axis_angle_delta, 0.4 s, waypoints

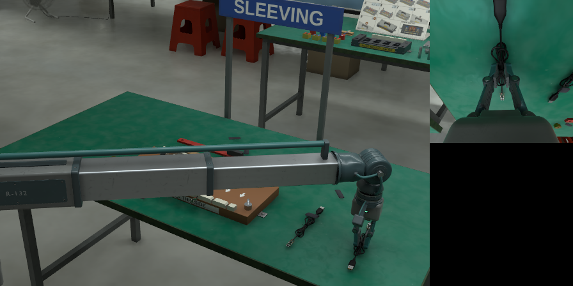R 1034 -294 19, 0 0 -100, -65 76 0, 13. Base. Camera 186 -1218 903, 37 81 -45, 91 -41 1

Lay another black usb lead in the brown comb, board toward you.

position: -2.5 3.7 5.1; rotation: 0.00 0.00 1.00 18.0; gripper: 0.0
